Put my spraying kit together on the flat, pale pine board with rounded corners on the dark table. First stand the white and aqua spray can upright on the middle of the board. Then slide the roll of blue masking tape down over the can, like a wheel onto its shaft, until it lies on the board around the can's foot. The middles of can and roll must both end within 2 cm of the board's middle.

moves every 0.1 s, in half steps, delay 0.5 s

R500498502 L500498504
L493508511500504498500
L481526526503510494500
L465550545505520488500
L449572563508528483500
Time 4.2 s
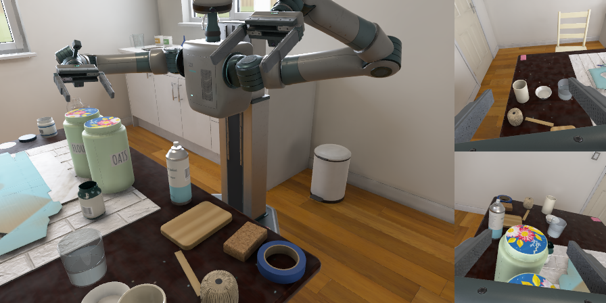C525 R391566500554536424421490439128e337562632 L508529417441544432424498565128e618539490

L436590578510536479500
L431600585510538477500
L428606591512540477500
L428606591512540477500
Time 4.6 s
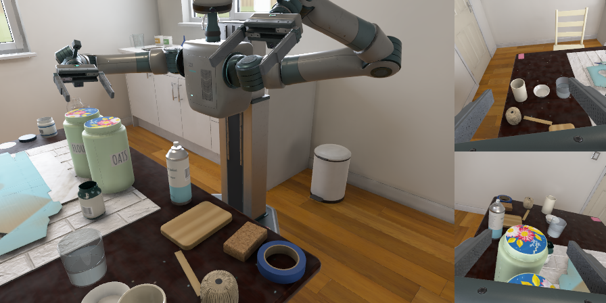C525 R391566500554537424421490439128e337562632 L507531419440545434426499567128e618539490

R502498504 L430606591512542477500
L430606591512542477500
L430608591512542477500
L431608587512540477500
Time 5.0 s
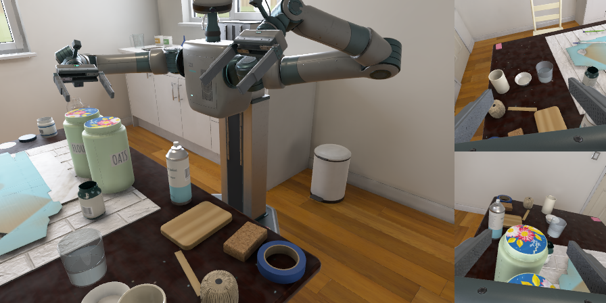C525 R391566500554537424421490439128e337562632 L497545430435555448439503579128e617540487

L427610579512538477500
L425612565510536479500
L427608549508530483500
L430600531507524487500
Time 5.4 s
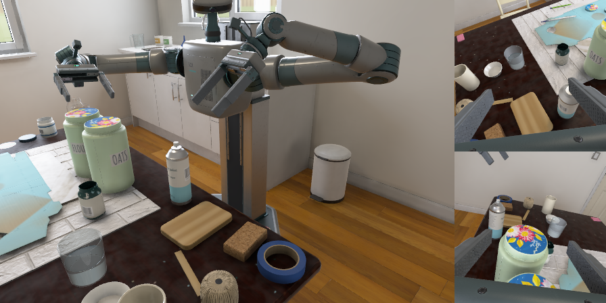C525 R391566500554537424421490439128e337562632 L486562444433566466458504591128e612542479

L442582518505518490500
L455564509503512492500
L469542505503508494500
hold
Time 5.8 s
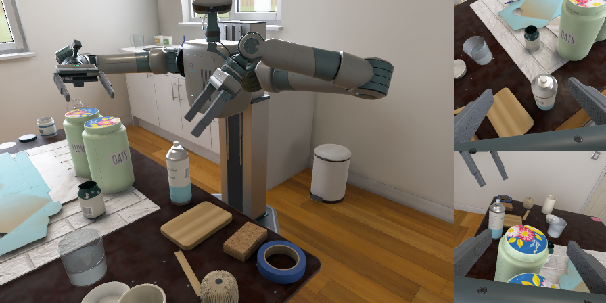C525 R391567500554537424421490439128e337562632 L474580455436575484478502598128e601549465

hold
hold
hold
L500498502
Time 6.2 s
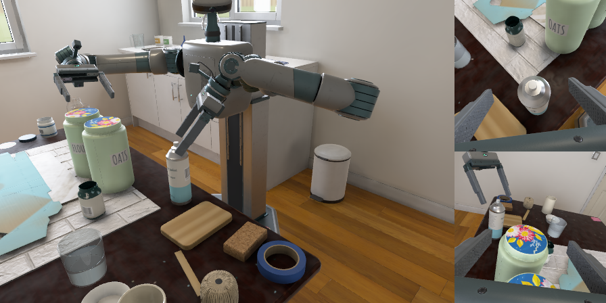C525 R391567500554537424421490439128e337562632 L465593458440579492488500599128e589560454

hold
hold
L500496504
hold
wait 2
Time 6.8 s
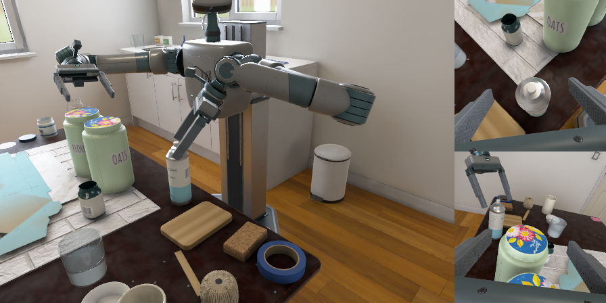C525 R391566500554537424421490439128e337562632 L464595458440580494489500599128e585563451

L500516502
L496536502
L494560503
L492572503
L492578503
L490580503
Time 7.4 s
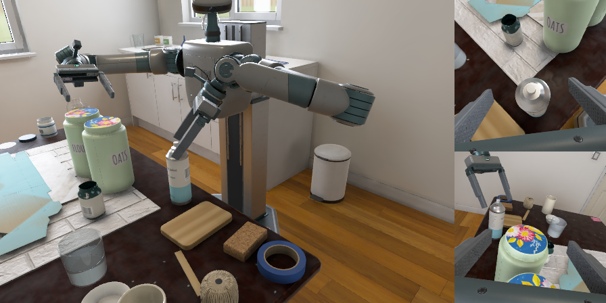C525 R391566500554537424421490439128e337562632 L464595458440580494489500599128e585563451

L488578503
L486572503
L486560503
L488548503
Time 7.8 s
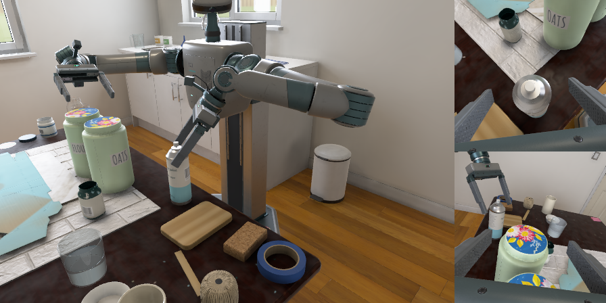C525 R391566500554537424421490439128e337562632 L463602458440580494489500599128e585564452

L492528501
hold
L500504502
L500500502500500500460
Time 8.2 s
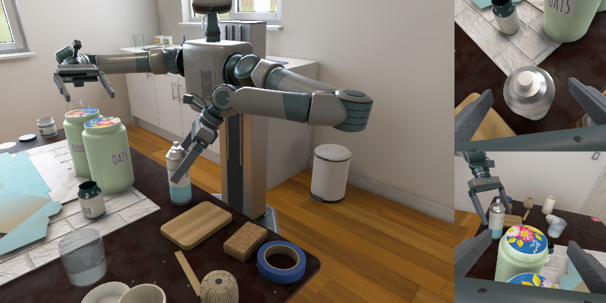C525 R391566500554537424421490439128e337562632 L461615458440580494489500599128e585568451

L500498502500500500460
L500498502500500500460
L500498502498500500460
L502498502498500500460e498494498
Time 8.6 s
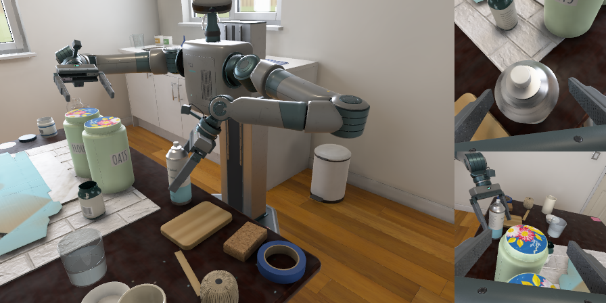C525 R391566500554537424421490439128e337562632 L459621458440580494489500599128e583571451

L502498502500500502490
L502498502500500500490
L502498502500500500490
hold
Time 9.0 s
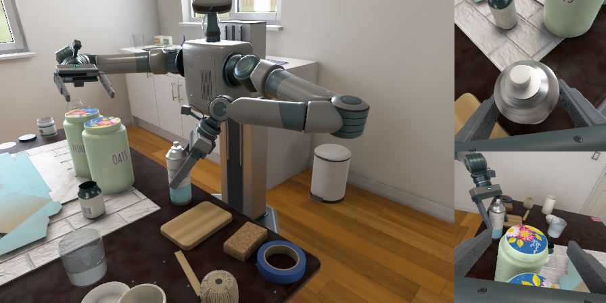C525 R391566500554537424421490439128e337562632 L459621458440580494489500599081e583571451

hold
hold
hold
hold
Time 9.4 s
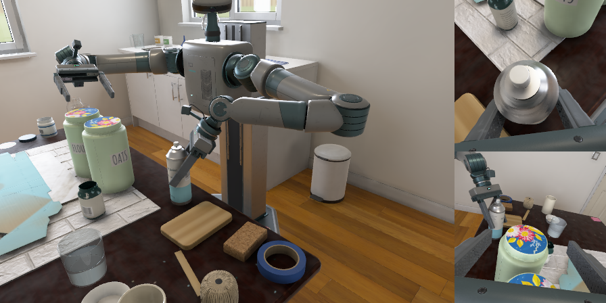C525 R391566500554536424421490439128e337562632 L459621458440580494489500599066e584570451

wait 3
L502476500500496500500
L504452496500492500500
L510424481498484500500
L518410462498476500500
L531420437498468500500
L539440416500462502500
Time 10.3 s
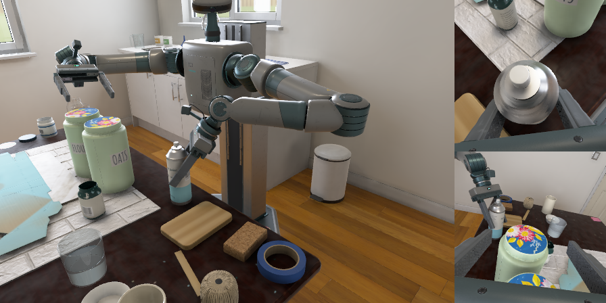C525 R391566500554536424421490439128e337562632 L459621458440580494489500599066e583570451

L546462402500460502500
L549478397500460502500
L551486395500460500500
L551494395498460500500
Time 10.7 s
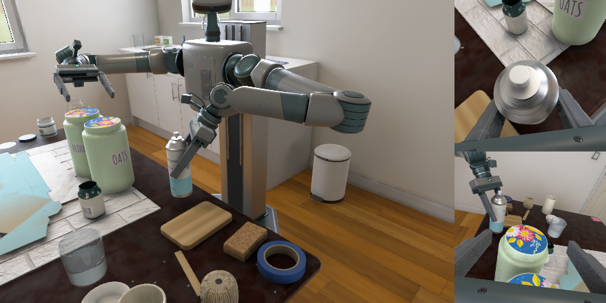C525 R391566500554536424421490439128e337562632 L461611454441580488480500598066e583568451

L546510408498462500500
L538530426498466500500
L527542453500474500500
L515542475500482500500
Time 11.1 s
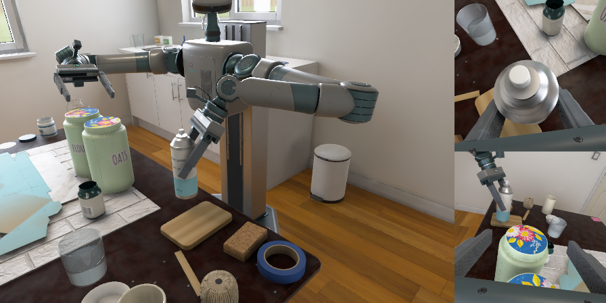C525 R391566500554537424421490439128e337562632 L467605439444580476460500592066e589562454

L509530491
hold
hold
hold
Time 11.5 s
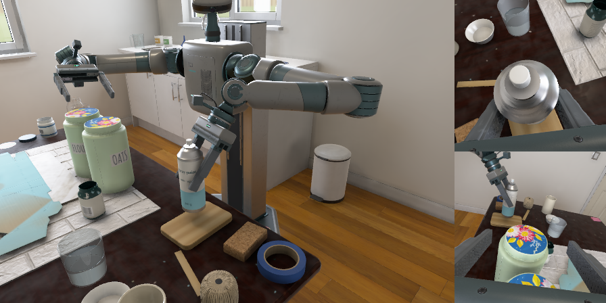C525 R391566500554537424421490439128e337562632 L474608425450580466443500582066e592559456

hold
L499504506
L499512506500500498500
L497520508
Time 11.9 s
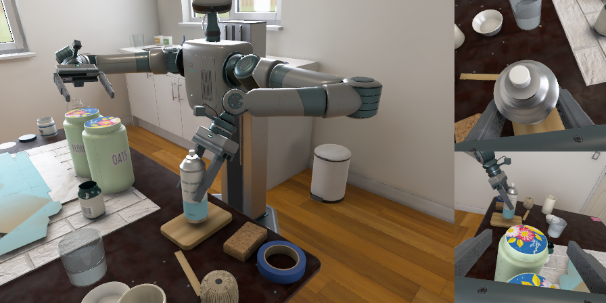C525 R391567500554537424421490439128e337562632 L475613422452580463438500579066e592559456

L497520508500500496500
L497514506
hold
hold
hold
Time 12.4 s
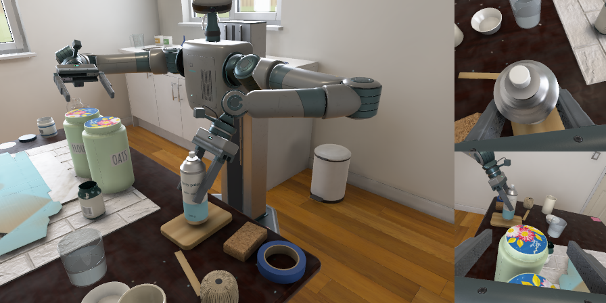C525 R391566500554537424421490439128e337562632 L475615423453580463438500579066e592560456

L502500502500500500534
hold
hold
hold
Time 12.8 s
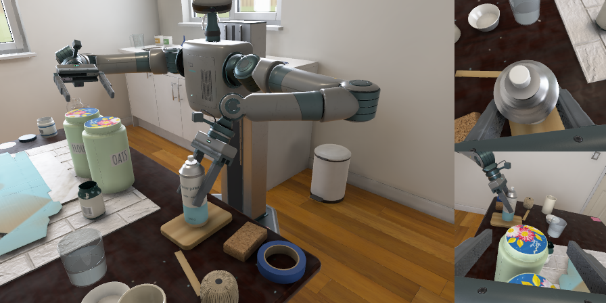C525 R391566500554537424421490439128e337562632 L475617423454581463438501579066e591561455

L507488509500498500528
L520472518500496500500
L541448530498490500500
L564422543498484500500
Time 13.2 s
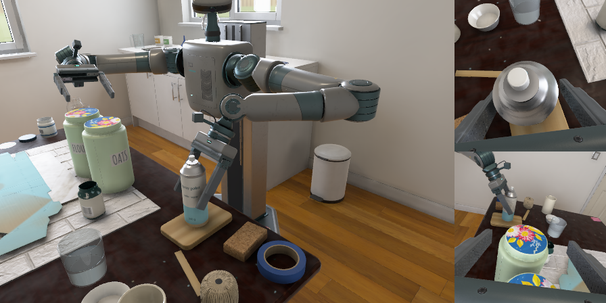C525 R391567500554537424421490439128e337562632 L475617423454581463438500579100e591561455

L582406543498478500500
L597396536498470500500e565422567
L605402515498462502500e557432570
L606412491498454502500e550446564
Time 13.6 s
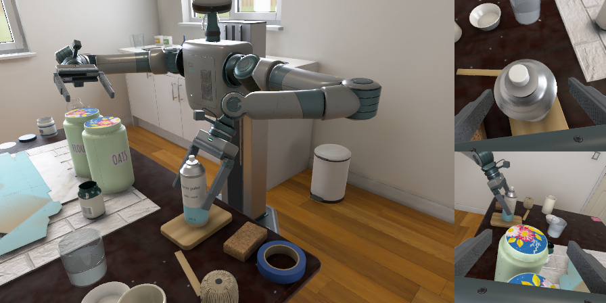C525 R391567500554537424421490439128e337562632 L476615424454581463437500578128e592560456

L602428466498450502500
L596444446498448502500
L588458429498448500500
L581470416496446500500
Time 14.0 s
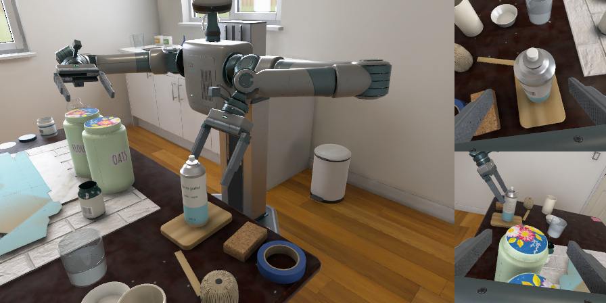C525 R391566500554536424422490439128e337562632 L489601430459580456428501570128e600549464

L576482409496446500500
L570494407496446502500
L568512409496448502500
L564530412496448502500
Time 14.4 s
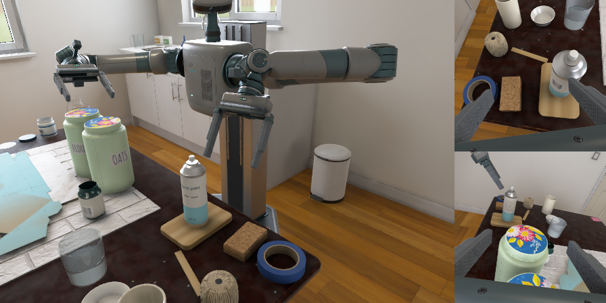C525 R391566500554536424421490439128e337562632 L504590425471579446413501548128e608540473

L561556420494448499500
L554582429494448499500
L544608442496452500500
L535628457496458500500
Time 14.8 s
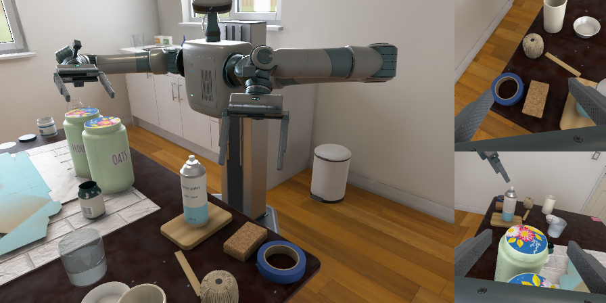C525 R391567500554537424421490439128e337562632 L516588410487578439402501522128e607540473

L525634474496466500500
L515632490496474500500
L508612497498482500500
L504588502498488500500
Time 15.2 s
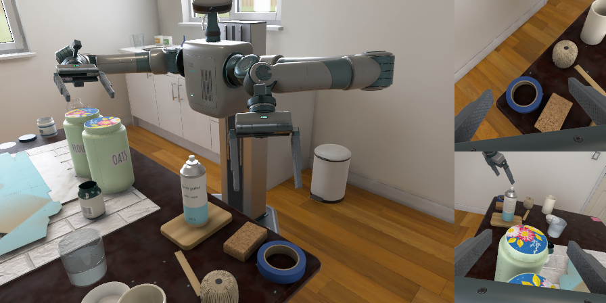C525 R391566500554537424421490439128e337562632 L525597397504577436400500494128e604544468

L502560502498492500500
hold
hold
L502502504
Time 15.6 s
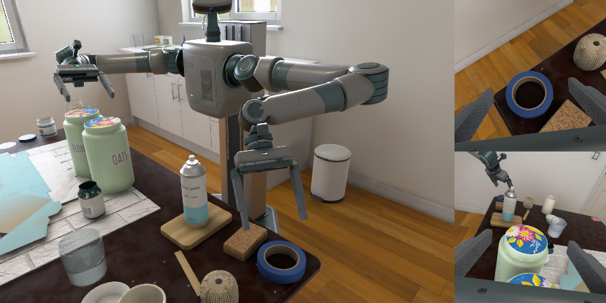C525 R391567500554537424421490439128e337562632 L529618392516576437403500475128e598551462

hold
hold
hold
L505512492
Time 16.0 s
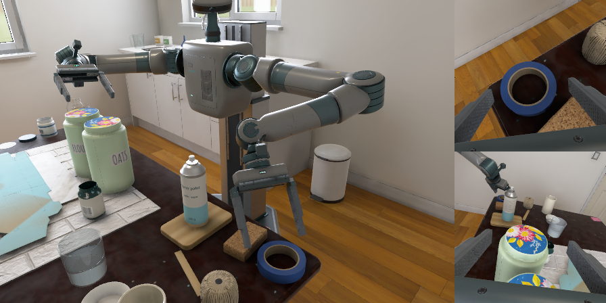C525 R391566500554537424421490439128e337562632 L529627392519576437404500471128e596556459

L512526483
L515540473
L517542470
L515540471
L512532477
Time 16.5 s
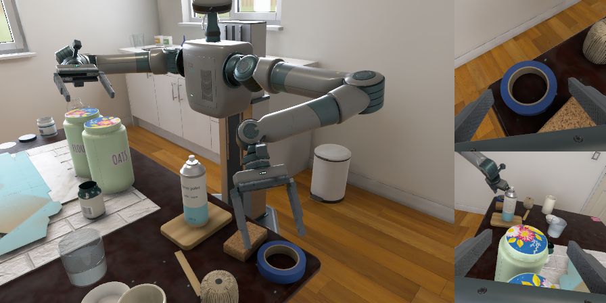C525 R391566500554537424421490439128e337562632 L529628392519576437404500471128e596557459

L507520487500500500500
L503510494
hold
L502498500500500500460
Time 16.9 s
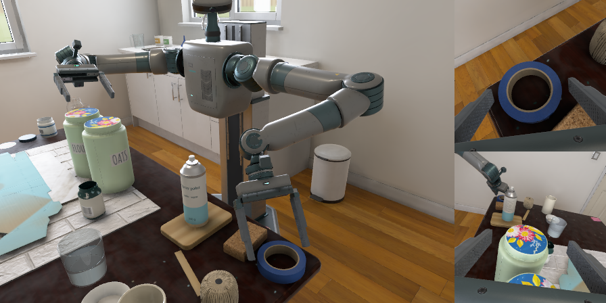C525 R391567500554537424421490439128e337562632 L532634388519576437404500471128e595558459

L500496500500500500460
L500496502500500500460
L500496502500500500490
L500496502500500500490
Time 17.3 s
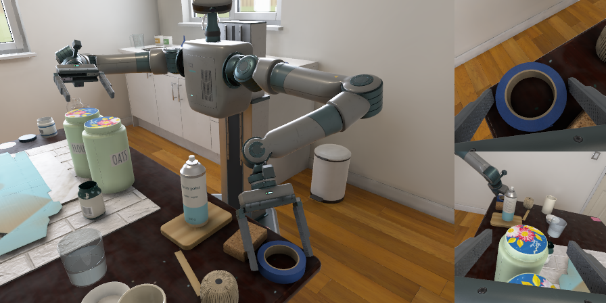C525 R391566500554537424421490439128e337562632 L533638386519576438404500471128e595559458

L500496502500500500490
hold
hold
hold
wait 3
